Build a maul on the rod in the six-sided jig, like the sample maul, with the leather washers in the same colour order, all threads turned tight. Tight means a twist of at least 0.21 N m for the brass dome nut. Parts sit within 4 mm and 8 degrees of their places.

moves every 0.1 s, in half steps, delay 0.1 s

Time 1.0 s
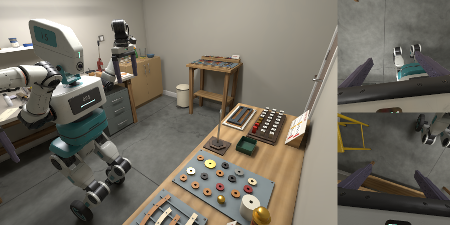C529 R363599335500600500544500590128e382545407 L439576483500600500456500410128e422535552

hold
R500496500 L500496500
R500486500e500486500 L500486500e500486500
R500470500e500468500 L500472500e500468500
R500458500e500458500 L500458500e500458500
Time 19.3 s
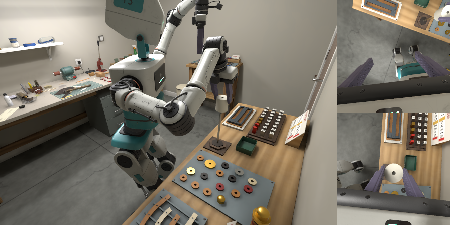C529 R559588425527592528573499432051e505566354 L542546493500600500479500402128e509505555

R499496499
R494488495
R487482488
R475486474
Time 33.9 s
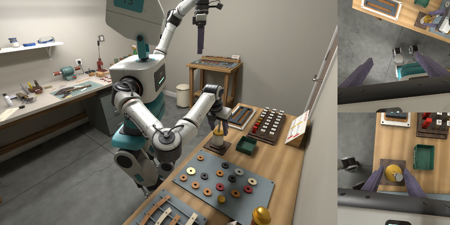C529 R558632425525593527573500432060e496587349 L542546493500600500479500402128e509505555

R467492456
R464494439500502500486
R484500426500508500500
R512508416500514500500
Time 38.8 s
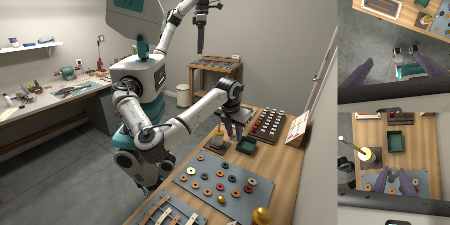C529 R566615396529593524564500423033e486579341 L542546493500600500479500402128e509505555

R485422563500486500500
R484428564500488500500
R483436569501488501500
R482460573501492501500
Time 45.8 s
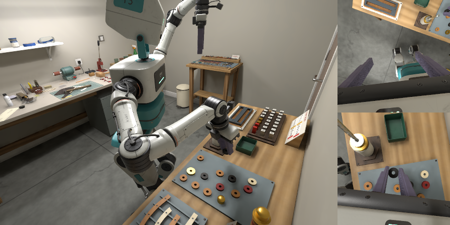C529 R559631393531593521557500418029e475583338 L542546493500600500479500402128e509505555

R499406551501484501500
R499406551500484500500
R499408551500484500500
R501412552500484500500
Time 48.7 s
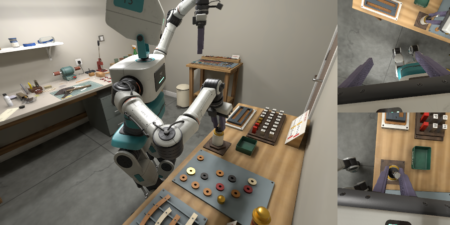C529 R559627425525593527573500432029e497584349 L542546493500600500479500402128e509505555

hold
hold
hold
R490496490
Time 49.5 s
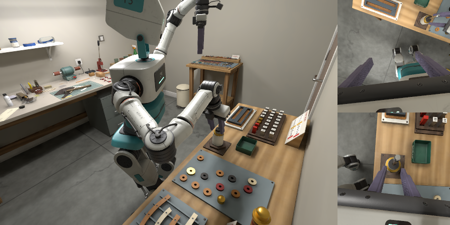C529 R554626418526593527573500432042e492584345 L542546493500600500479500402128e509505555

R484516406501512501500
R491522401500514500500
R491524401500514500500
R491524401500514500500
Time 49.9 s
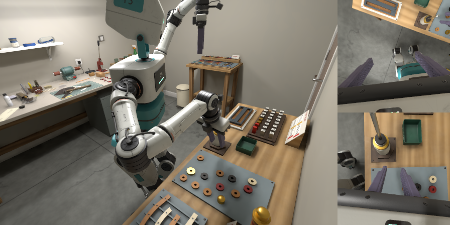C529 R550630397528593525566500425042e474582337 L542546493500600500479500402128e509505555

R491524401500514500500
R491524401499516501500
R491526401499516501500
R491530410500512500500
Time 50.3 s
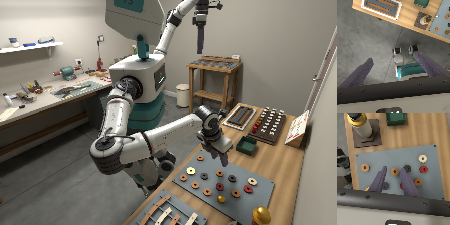C529 R548635375531593522557500418042e459579333 L542546493500600500479500402128e509505555

R491532424499510499500
R494530451
R498526476
R498516490
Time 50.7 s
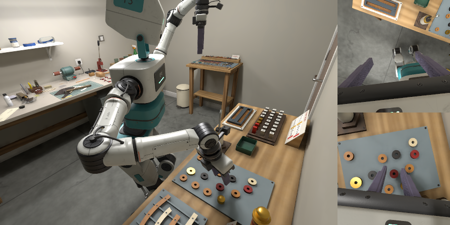C529 R546642361532593520552500415042e451577333 L542546493500600500479500402128e509505555

hold
R499500501
hold
hold
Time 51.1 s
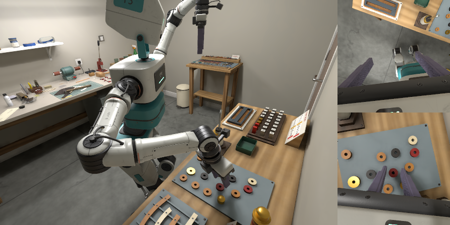C529 R546643360532593519552500415042e451577333 L542546493500600500479500402128e509505555

hold
R501512499
R501524499
R501530499
R500528500
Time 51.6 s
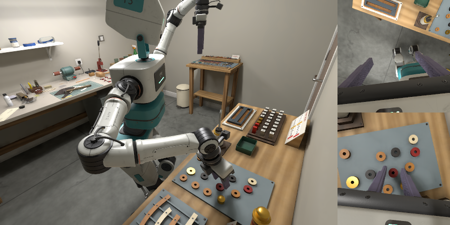C529 R546647360532593519552500415042e451578333 L542546493500600500479500402128e509505555

R500522500
R500514500
hold
R500502500
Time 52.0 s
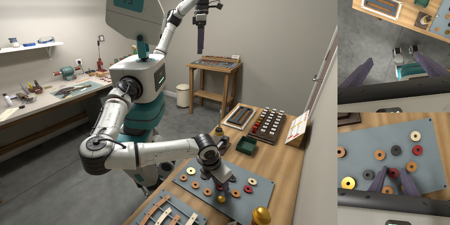C529 R546651360532593519552500415042e451579333 L542546493500600500479500402128e509505555

R500500500500500500460
R500500500500500500460
R500500500500500500460
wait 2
R500500500500500500490
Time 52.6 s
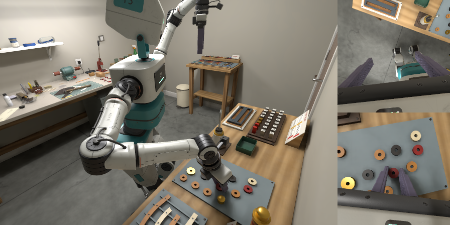C529 R546651360532593519552500415029e451579333 L542546493500600500479500402128e509505555

R500500500500500500490
R500500500500500500490
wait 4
R500488500
R501472501
R502446510
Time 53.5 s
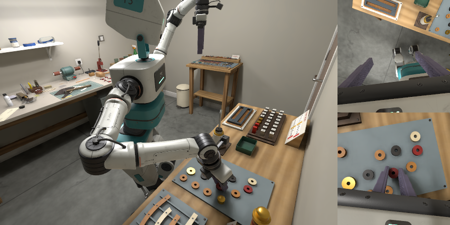C529 R546649360532593519552500415029e451579333 L542546493500600500479500402128e509505555

R504428523500496500500
R507424542500492500500e520490499
R514428562501490501500e535494500
R515432572501490501500
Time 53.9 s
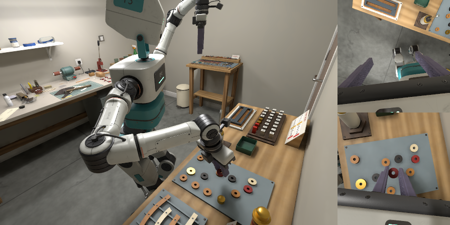C529 R548634367532593521555500417029e453577333 L542546493500600500479500402128e509505555

R514434576500488500500
R514434576500488500500
R514434576500488500500
R514436576501488501500
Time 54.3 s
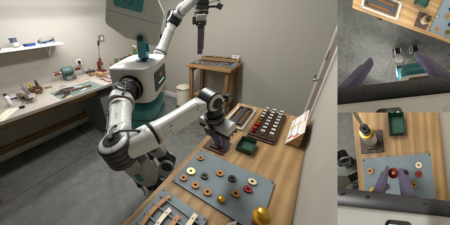C529 R551619384530593523562500422029e465577334 L542546493500600500479500402128e509505555

R516436574501488501500
R516434574500490500500
R514436576500490500500
R516438577501488499500
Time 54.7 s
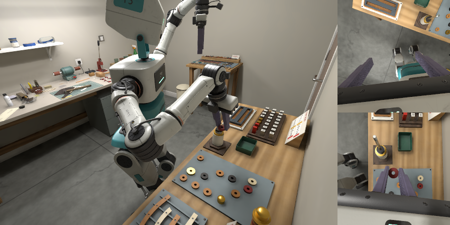C529 R554603402527593526569500428029e486573341 L542546493500600500479500402128e509505555

R516446580501490499500
R516466583500494500500
R516488580500496500500
R514500559
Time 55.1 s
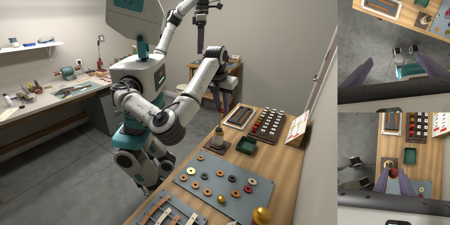C529 R557595418525593527573500432029e498570348 L542546493500600500479500402128e509505555

R507504537
R503512517
R502520504
R500522500
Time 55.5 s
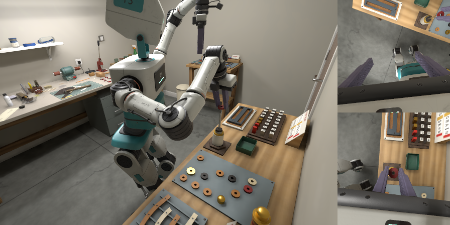C529 R559597425525593527573500432029e504569353 L542546493500600500479500402128e509505555

R499518499
R499512499
hold
hold
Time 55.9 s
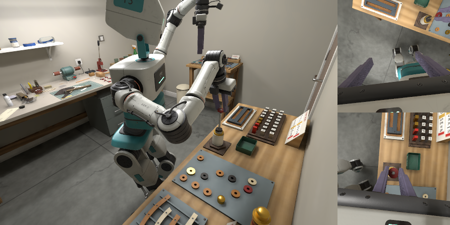C529 R559600425525593527573500432029e503571352 L542546493500600500479500402128e509505555

hold
R500514500
R501532501
R501560501e487524491
R500580500
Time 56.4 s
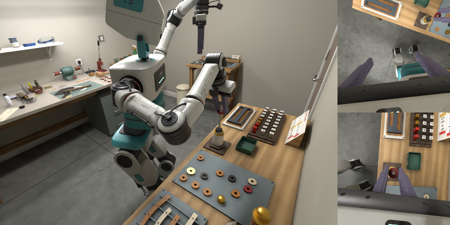C529 R559603425525593527573500432029e502573352 L542546493500600500479500402128e509505555

R500586500
R500578500
R500554500
R500532500500500500513
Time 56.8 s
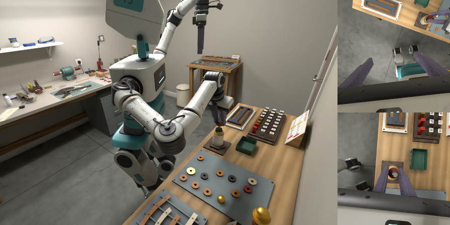C529 R559623425525593527574500432029e498582350 L542546493500600500479500402128e509504555

R500514500
hold
hold
hold
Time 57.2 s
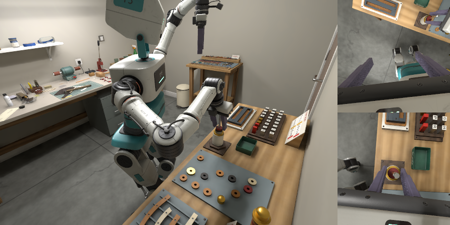C529 R559625425525593528574500432042e498583349 L542546493500600500479500402128e509504555

hold
R493498490
R482496481
R468496467500502500500
R456500454500506500500
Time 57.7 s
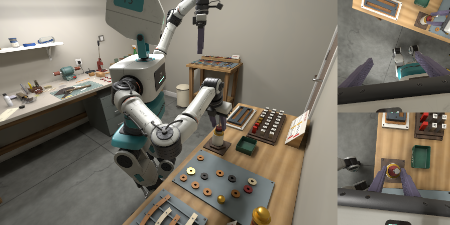C529 R557625423525593527573500432042e495583348 L542546493500600500479500402128e509504555

R447516445500514500500
R444536446500522500500
R443546447500524500500
R444550448501526501500
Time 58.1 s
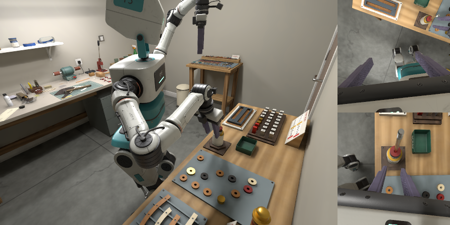C529 R546629412529593525566500425042e480583339 L542546493500600500479500402128e509504555

R450552454501522501500
R459550462499516501500
R472538474
R485526486
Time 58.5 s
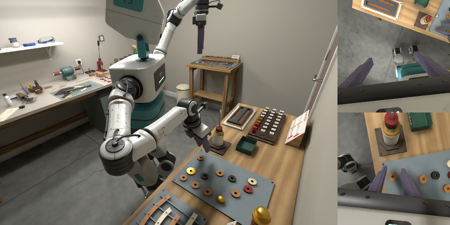C529 R535640402532593520553500415042e462582334 L542546493500600500479500402128e509504555

R494514495500500500500
hold
hold
hold
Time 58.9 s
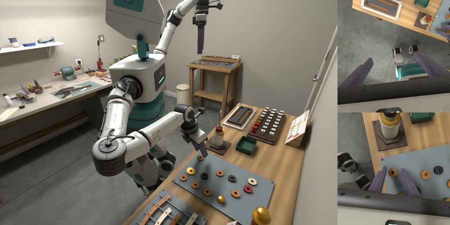C529 R533643400532593520552500415042e458581334 L542546493500600500479500402128e509504555

R501512501
R500524503
R499530501
R500528500
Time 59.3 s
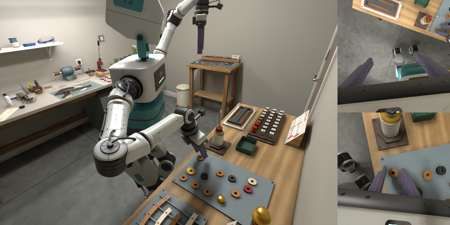C529 R533647401532593520552500415042e459582334 L542546493500600500479500402128e509504555

R501522499
R500514500
hold
hold
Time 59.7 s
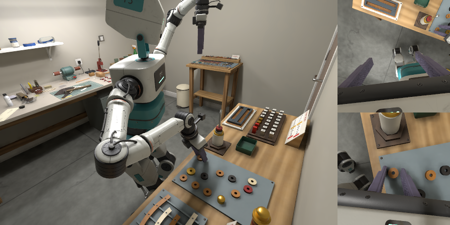C529 R533651401532593520552500415042e459584334 L542546493500600500479500402128e509504555

R500500500500500500460
R500500500500500500460
R500502500500500500460
hold
R500500500500500500490
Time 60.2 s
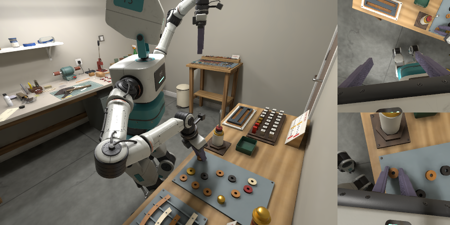C529 R533651401532593520552500415029e459584334 L542546493500600500479500402128e509504555

R500500500500500500490
R500500500500500500490
hold
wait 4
R500486500
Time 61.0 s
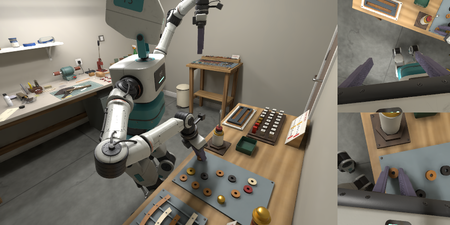C529 R533651401532593520552500415029e459584334 L542546493500600500479500402128e509504555

R501468501
R504442504500498500500
R510418510500496500500
R521406519500490500500e547480505
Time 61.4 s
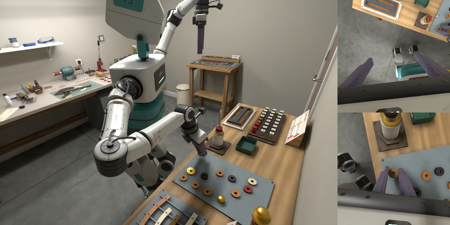C529 R534639402532592520553500415029e461581334 L542546493500600500479500402128e509504555

R529406527499486501500
R534406531499484501500
R534406534500484500500
R534406534501484499500
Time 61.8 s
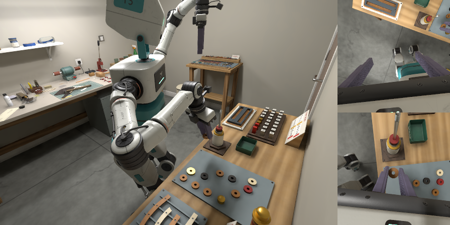C529 R541618408529593523563500422029e476577337 L542546493500600500479500402128e509505555

R535406533500484500500
R537412534500484500500
R538422538500486500500
R546448545500490500500
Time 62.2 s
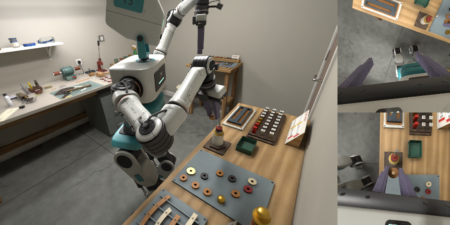C529 R549598416526593527572500430029e493571344 L542546493500600500479500402128e509505555

R553476549501494499500
R545496539
R529504527
R515512514
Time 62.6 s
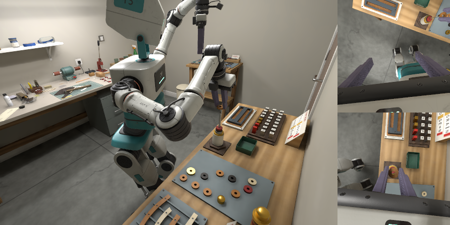C529 R558595424525593528574500432029e502569351 L542546493500600500479500402128e509505555

R504520504
R500522500
R499518499
R500510500
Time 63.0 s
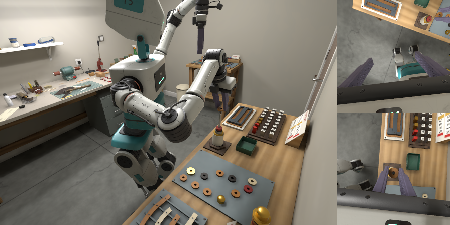C529 R559599425526593528574500432029e503570352 L542546493500600500479500402128e509505555

hold
R500502500
hold
R500502500
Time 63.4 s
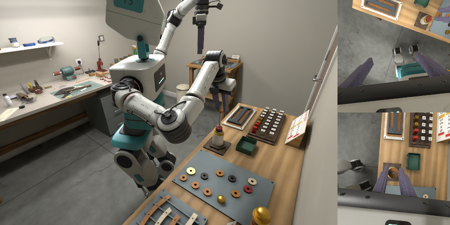C529 R559600425526593528573500432029e502571352 L542546493500600500479500402128e509505555

R500512500
R500530500
R500556500
R500574500
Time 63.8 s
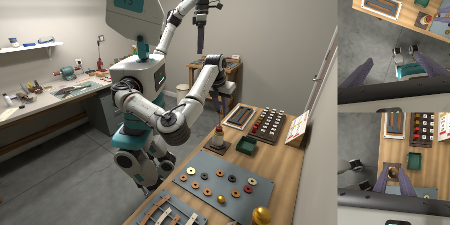C529 R559605425526593528574500432029e502573351 L542546493500600500479500402128e509505555

R500578500
R500572500e484524491
R500550500e488516495
R500528500500500500513
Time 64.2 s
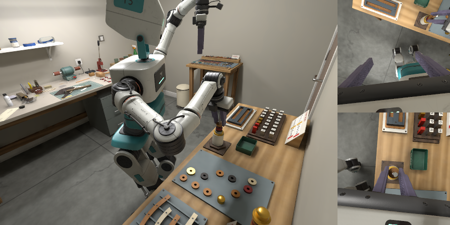C529 R559621425525593528573500432029e498580349 L542546493500600500479500402128e509505555

R500512500
hold
hold
R500500500
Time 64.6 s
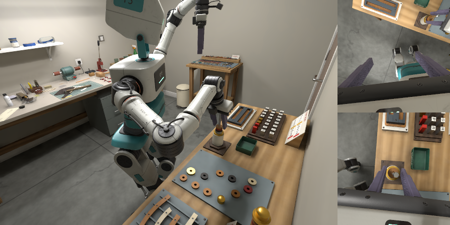C529 R559623425525593528574500432042e498582349 L542546493500600500479500402128e509505555

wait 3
R488498489
R479494475
R470494456500506500500
R468498440500514500500
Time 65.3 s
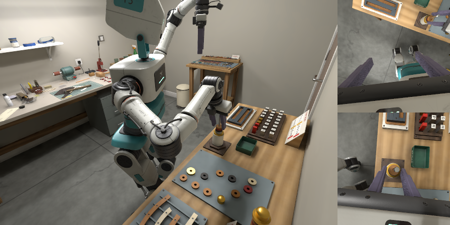C529 R557623423526593528573500432042e495581347 L542546493500600500479500402128e509505555

R476510434500522500500
R490524434499530501500
R497530432499536501500
R500532429500538500500
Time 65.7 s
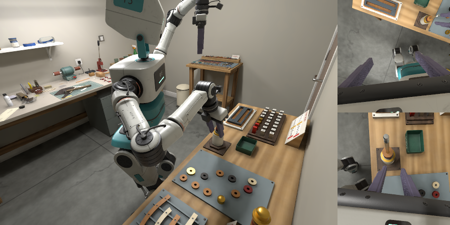C529 R552626407530593522559500419042e479581339 L542546493500600500479500402128e509505555

R499532428500538500500
R497530429500538500500
R497530429500536500500
R497532429500536500500
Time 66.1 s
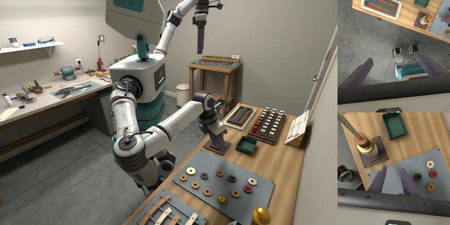C529 R551633391535593513533500406042e469581335 L542546493500600500479500402128e509505555

R497534435500532500500
R497534448499524501500
R496532463497514500500
R496530477
